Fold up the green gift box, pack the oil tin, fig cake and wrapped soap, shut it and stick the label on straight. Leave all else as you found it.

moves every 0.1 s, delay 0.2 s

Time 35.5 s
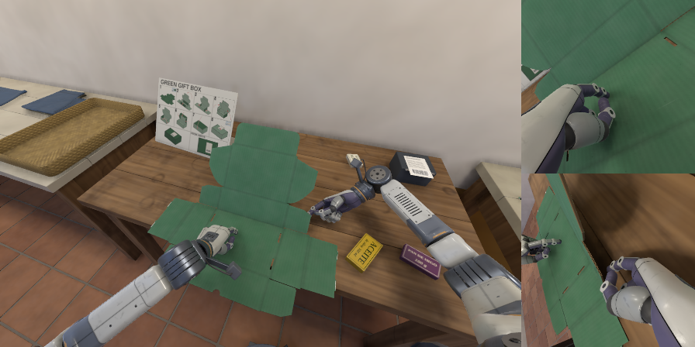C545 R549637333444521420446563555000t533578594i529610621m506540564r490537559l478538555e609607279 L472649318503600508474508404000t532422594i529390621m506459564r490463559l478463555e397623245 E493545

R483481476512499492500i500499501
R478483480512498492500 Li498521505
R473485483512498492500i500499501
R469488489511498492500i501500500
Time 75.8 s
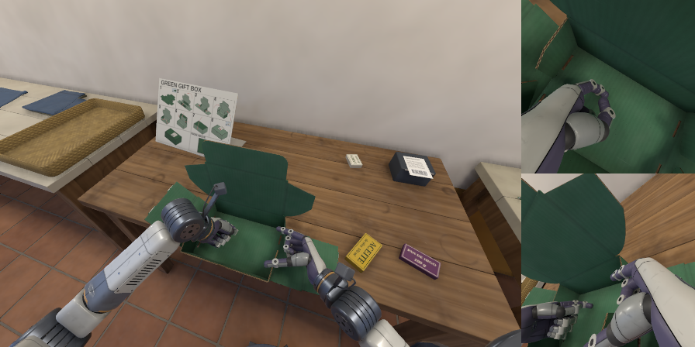C544 R510629313407521531534513593067t516490624i515601625m506543574r491541566l479539560e591621206 L483640321569570481540442429000t532422594i529390617m506459564r490463559l478463555e402621261 E493545

R498507505t499513502i500485501m501500497r500500497 L504498496494499499500i491487496
R498506504m501500497r500500497l501501497 L504490496495499498500i491489496
R498506503t498505500i499496499m500500497 L498483498498498496500i493493498
R498505502t498504500i499498499m500500497r500500497l500500498 L484475501503497495500i498500501
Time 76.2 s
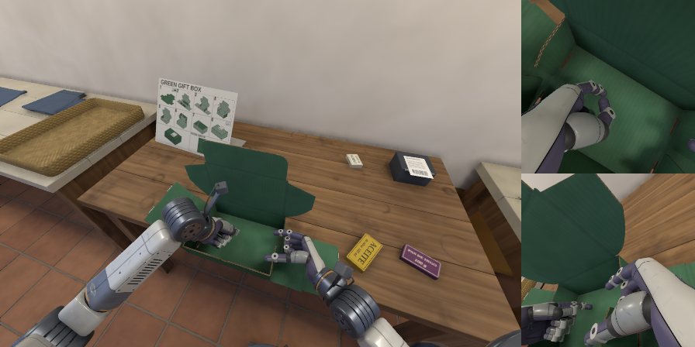C545 R509629313407521531534514593043t517504627i517582628m506543570r490540563l479539557e590622206 L485638319569570480540440431000t532422594i526382617m506459564r490463559l478463555e402621261 E493545

R498506502t498508499i499497498m500500497r500501497l500500498 L469471503507496495500i504509505
Rt498507498i498503499m500500497l500500498 L459469505509495496500i506509505
R498506502500500500500t498504498r500500498 L456469507509496496500i506509504
Rt498499498i498508500m500500502r500499501l500500501 L455470508509496496500i504505502
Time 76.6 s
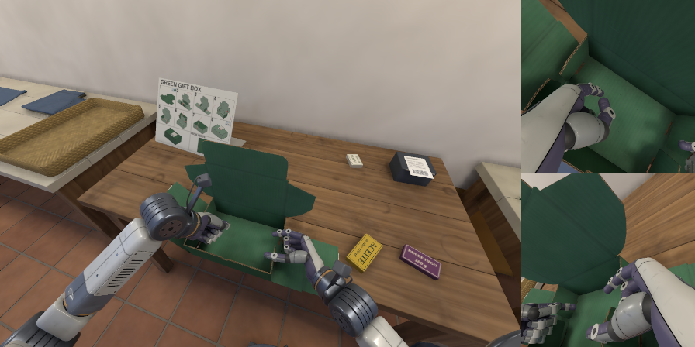C545 R509630314407521531534514593033t517511627i517574626m507543566r490541559l479539554e590622207 L477628319573567487540442429000t532422594i523383618m506459564r490463559l478463555e398619259 E493545

R499507502500499500500t498496499i498509500m500500506r500500504l500500503 L454471509509496495500
R499507503500499500500t498495499i498510499m500501508r500499504 L453472510509496495500
R500508503501499499500t498499500i498507499m500500506 L452474510508496496500
R500509503t497500500i497508499m500501504r500500502l500500502 L450477511508496495500
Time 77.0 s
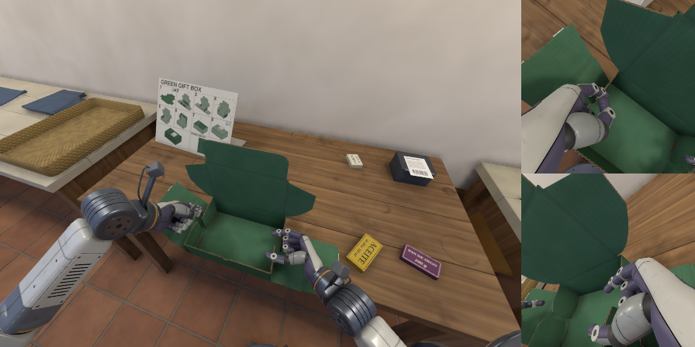C545 R508630314407520531533512594034t517511625i517577626m506542569r490541561l478539555e590622207 L459616323578563500541449425000t532422594i528389621m506459564r490463559l478463555e385612250 E493545

R500510503501499499500t497504500i497506500r500500502 L449480511507496494500
Rt496505500r500500502l500500502 L447484512507496493500
R500510504501499499500t496501500i497502500r500500503l501500502 L445489511506497492500
R500510504t497506499i498495499m500500499r500500501 L444500510505498489500
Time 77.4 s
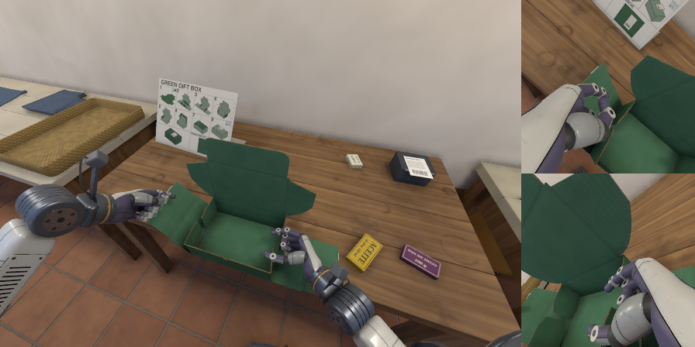C545 R508630314407520531533508594032t518513625i517577626m506544574r490540564l478539558e590623208 L437605328582556512542455421000t532422594i528389621m506459564r490463559l478463555e373602235 E493545

R500510503501499499500t497511499i499488498m500500497r500501498l501500498 L445512507504499486500
R500510503t497516498i499486497r500500497 L453527502502500483500
R499509502501499499500i499493498m500500497r500500497 L464538498501502482500
Rt496505499i499502500m500500497r500500497l500500498 L477541495500503483500
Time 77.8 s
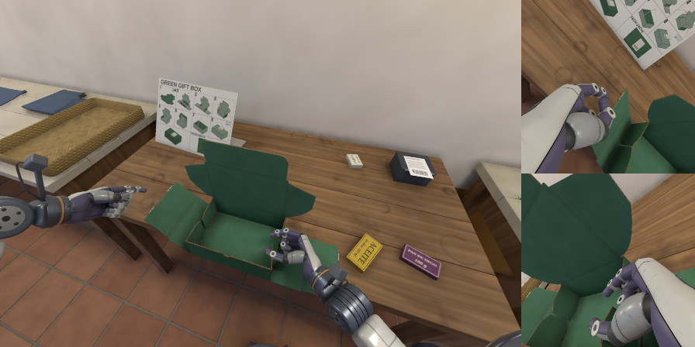C545 R508630315407520531532505595019t520521624i517567624m506544572r490540564l479539558e590623208 L418606330589542516536453419000t532422594i528390621m506459564r490463559l478463555e372601226 E493545

R500507501500500500500t495500500i499508502m500500497l500500498 L487536495500503487500
R500507502t494498500i499509502m500500497r500500497l500500498 L495521497500502493500
Rt494497500i498508501m500500497r499501498l500501498 L499508500
Rt494496500i498508501m500500499r499501499l500501499
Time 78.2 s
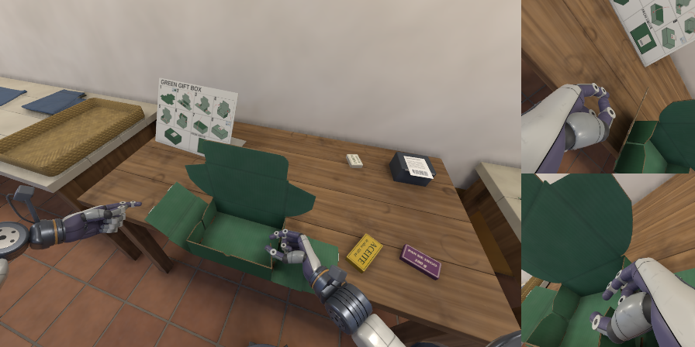C545 R508631315407520530532504595013t521526624i517563624m506544568r491540561l479540555e591623209 L410620328597522512522447418000t532422594i528389621m506459564r490463559l478463555e380609221 E493545

Ri498508501m500500501r500501501l500500501
Ri498509501m500500503r500500502
R501508503t494496501m500500503 L500501501
R501508504t494494501i498510501m500500504r500500503l501499502
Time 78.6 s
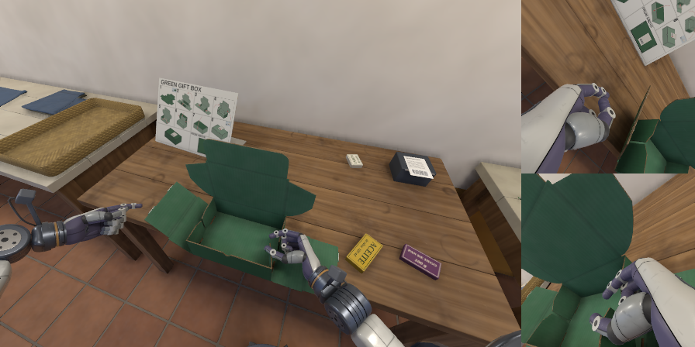C545 R507631315407520531532504595015t521524624i517565624m507544567r490541560l478540554e590623209 L409620328597521512522447418000t532422594i528390621m506459564r490463559l478463555e380610221 E493545

Rt494493501i498512501m500500505r500501504l501498503
hold
Rt494494500i497514501r500500502l500500502
Rt493495500i497515501r500499501
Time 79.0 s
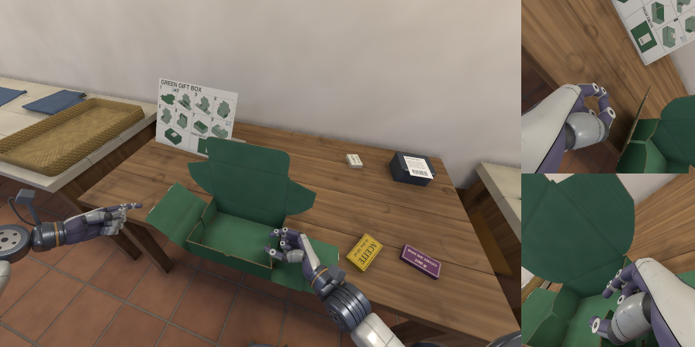C545 R507630316407520531532503595020t520520625i518567625m506544573r490541564l479538558e590623210 L409620328597522512522447418000t532422594i528390621m506459564r490463559l478463555e380610221 E493545

Rt492495499i496515500r500499501
Rt492495499i496515500r500499501l500501501
Rt491495499i495514499
Rt490495499i495514499l500500501
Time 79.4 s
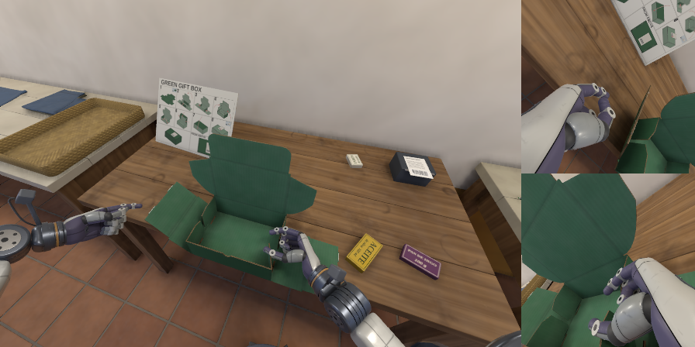C545 R507630316407520531532503595026t519518624i517573625m506544574r490540566l479539559e590623210 L409620328597522512522447418000t532422594i528390621m506459564r490463559l478463555e381610221 E493545

hold
Rt490496500i494512499
Rt490496500
Rt494503500i496500500
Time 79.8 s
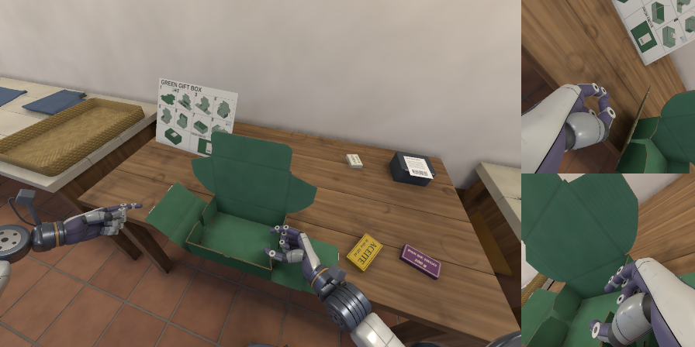C545 R507630316407520531532502595029t518517624i517578625m506544574r490540566l478539560e590623210 L409620328597522512522447418000t532422594i528390621m506459564r490463559l478463555e381610221 E493545

R501513501t497504500i498497500
R501513500i498496500
R500512500t497504499i498498499
Rt497509498i499494498m500500497r500501498l501500498
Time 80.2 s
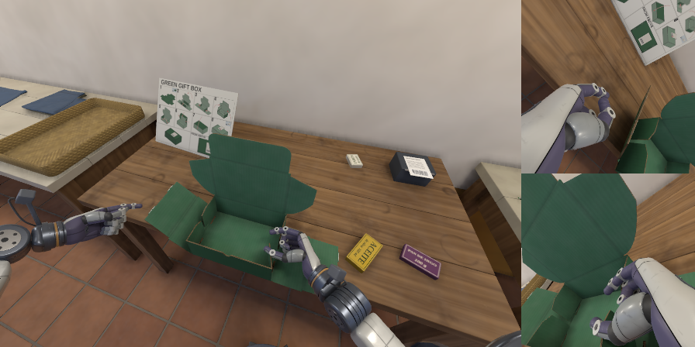C545 R507630316407520531532503595021t519521624i517571626m507544574r490540566l478539560e590623209 L409620328597522512522447418000t532422594i528390621m506459564r490463559l478463555e380610221 E493545

Rr500500497
Rt495504500i499500500m500500497l501500497
Rt494500500i499505501m500500497r500500497
Rt493499501i498506502m500500497r500500497l500500497
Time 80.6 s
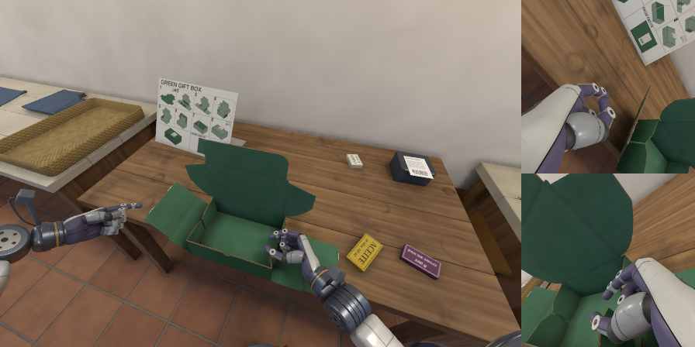C545 R507631315407520531532504595012t522526624i517563623m507544571r490540563l479539557e590623209 L409620328597522512522447418000t532422594i528390621m506459564r490463559l478463555e380610221 E493545

Rt493499500i498507501l500500498
Rt493498500r499500500l500501500
Rt493497500i498508501m500500502r500500502l500500502
Rt493495500i498510501m500500505l500500503
R501508502t493494500i498510501m500500506r500500502l500500504
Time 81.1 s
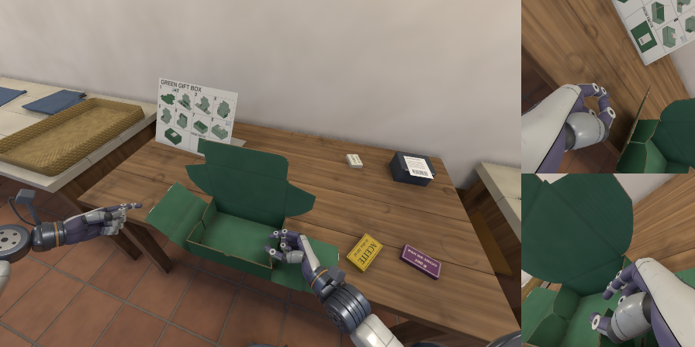C545 R507631315407520531532504595014t522525624i517564624m507544568r490540561l479539555e590623209 L409620328597522512522447418000t532422594i528390621m506459564r490463559l478463555e380610221 E493545

Rt492494501i498511501m500499503r500500502l500500502
Rt491494501i498512501m500500502r500500502
Rt490494501i497513501r500500502
Rt489494500i497514501
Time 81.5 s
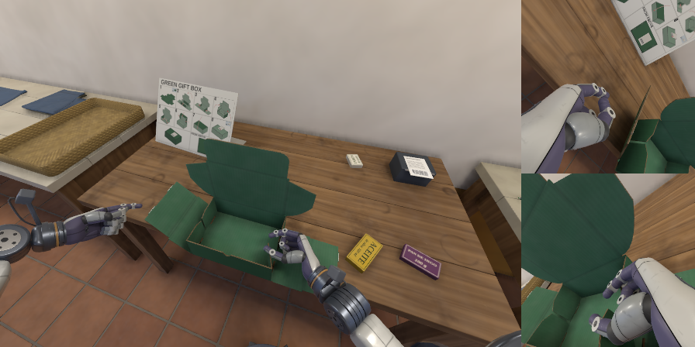C545 R507631315407520531532503595017t521523624i517566625m507543574r490540564l479539559e590623209 L409620328597522512522447418000t532422594i528390621m506459564r490463559l478463555e380610221 E493545

Rt488494499i496513500
Rt488494499i496513500
Rt487494499i495512499
R502511502
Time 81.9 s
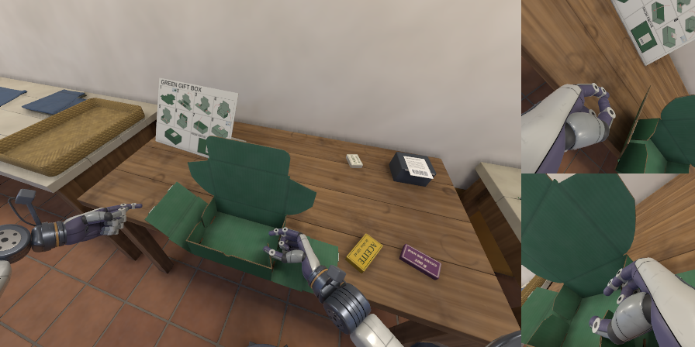C545 R507630315407520531532503595022t519521625i517572626m507544575r490540566l479539559e589623209 L409620328597522512522447418000t532422594i528390621m506459564r490463559l478463555e381610221 E493545

Rt487493499i495510499
Rt487493499i495510499
hold
Rt487493499m499500499
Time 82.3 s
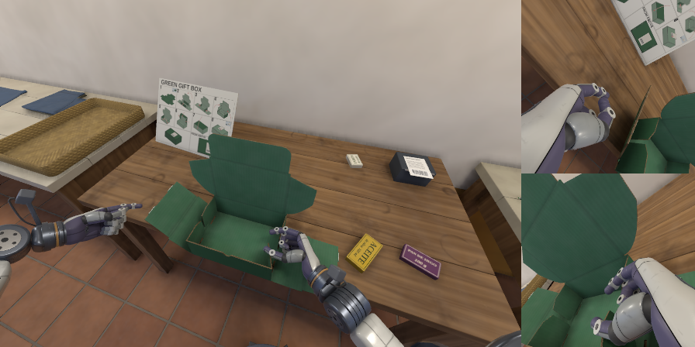C545 R507630316407520531532503595023t517521624i516574625m507544575r490540566l479539559e590623209 L409620328597522512522447418000t532422594i528390621m506459564r490463559l478463555e381610221 E493545

Ri494509499 Lt500506507i499501501m500501503
Lt498524521i497502502m500502519r500505508l500500502
Rt487493499 Lt491558532i494506504m499478551r499496539l501504522
Lt487571524i494506503m499446556r498463561l498484548
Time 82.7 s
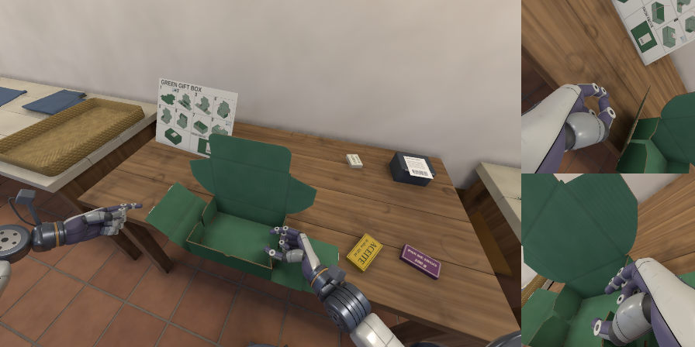C545 R507630316407519531532503595024t516520624i515575625m506544574r490540566l479539559e590624209 L409620328597522512522447418000t532423595i528390621m506460565r490463559l478463555e381610221 E493545

Rt487493499 Lt487560509i496503501m499435538r498435551l494445548
Lt490540497r499441524l493436526
Rt487493499 Lm500479500l497454501
Ri495509500m500500501 Lr499484498l500482495
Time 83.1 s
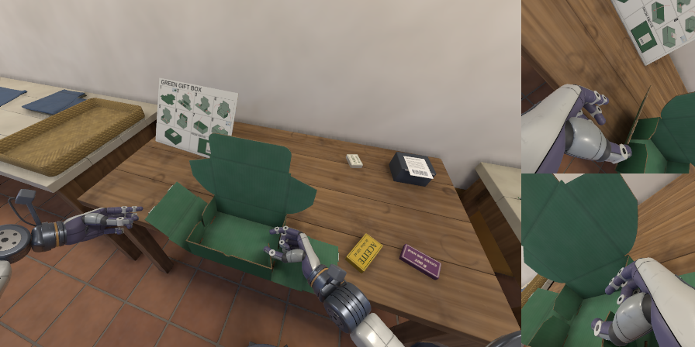C545 R507629316407519531532503595024t516520624i515574625m506544574r490540566l479539559e590624209 L409620328597522512522447418071t521492627i522397625m504415625r489433620l476447604e381610221 E493545

Lr499490498l500490495
L505501501
Rt487493498i495508499 L520503497t500501500
L534503493500500499500
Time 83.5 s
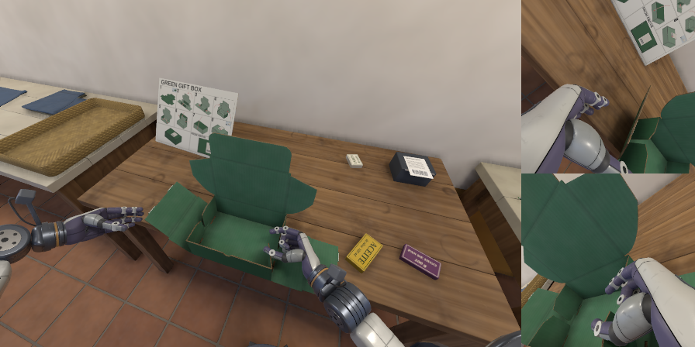C545 R507629316407519531532503595025t515519624i515575626m506543574r490540566l479539559e590624209 L409620328597521512522447418096t515511623i521398626m504394626r487395622l473400605e381610221 E493545

Ri495507499 L540498490501501495500
Rm501500500 L534492491503503492500
Rt486493499 L525490492505506492500
L516491495508509495500
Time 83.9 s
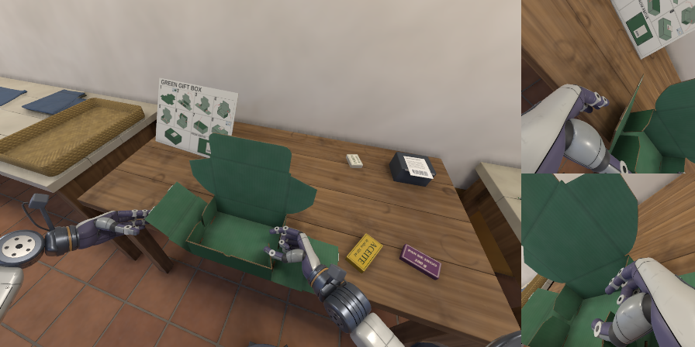C545 R507629316407519531532503595025t515519624i515575626m506543574r490540566l479539559e590624209 L420620325597519512520447418096t515512623i521398626m504394625r487393622l472397603e383613218 E493545

L511493496511511500500
L510494497514512504500
L510495497515513506500
Rm499501500 L509496498515513507500
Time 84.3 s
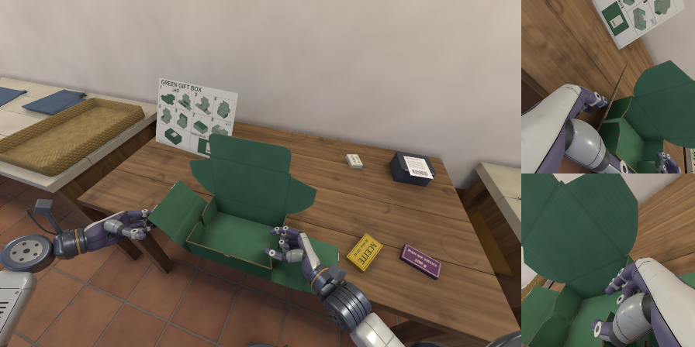C545 R507629316407519531532503595025t515519624i514575625m507543574r490540566l479539559e590624209 L428616322599512503508455411096t515512623i521398626m504394625r487393622l472397603e387616217 E493545

Ri496507500 L510497499514513507500i500496499
L510498499514512507500t500499500r500501500
Rt486494499 L511498500514512506500
Rm500500501 L511499500514512506500m500501500
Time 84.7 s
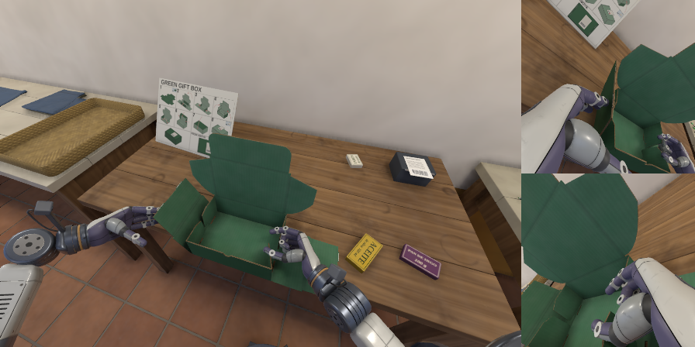C545 R507629316407519531532503595026t515519624i514575626m506544574r490540566l479539559e590624209 L431615319597521489494474404096t515512623i521398625m504394625r487393622l472397603e388618221 E493545

Ri497507499 L511499501514512507500
Rt487495499 L511499501514512507500t500499501r500501500l499500500
Ri497507499 L512500501515512507500l499500500
L512501502515512506500t500499501i500501500m500501500r500501500l500501500
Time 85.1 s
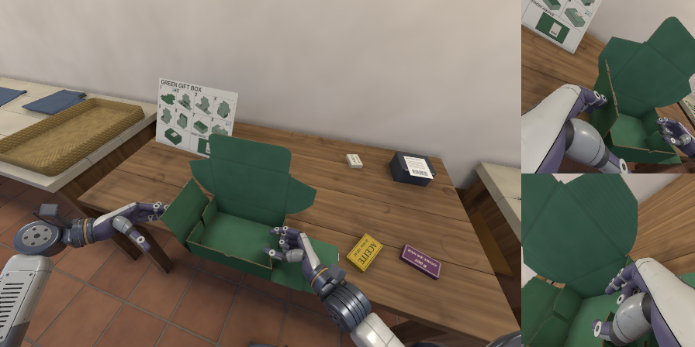C545 R507629316407519531532503595025t515519625i515574626m506544574r490540566l479539559e590624209 L435614318591535478478495403096t515511623i521395625m504395625r487394622l472397603e389619227 E493545

L512502503515512506500r500501500
L513502503514512507500t499499500i500501500m500502500r500502500
L512502503515511507500r500501500
Rt486494498 L511503504515511506500t500497501m499500500r500502500l499498499
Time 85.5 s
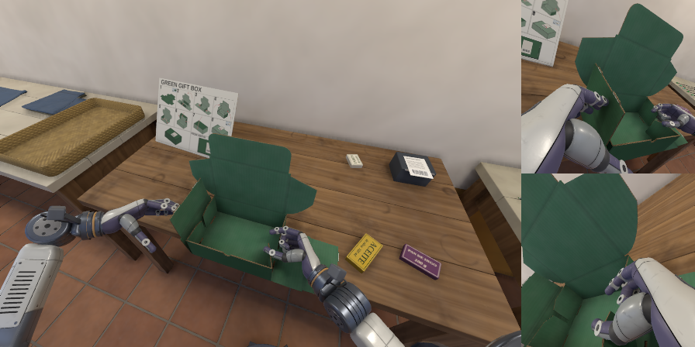C545 R507629316407519531532503595024t515520625i515573625m506544574r490540566l479539559e590624209 L439615318584546472464510407096t515510624i521399626m504395625r487395622l472400605e390620232 E493545

L510504504516510505500t500499501i501495499m500502500
L510505505517509505500t500497501i501496499m499500500r500502500
Rt487493498i496509500 L510505505518508505500t500494501i500498499m500501500l500498499
L509505505517508505500t500489502i500504501m500502500r500502500l500499500
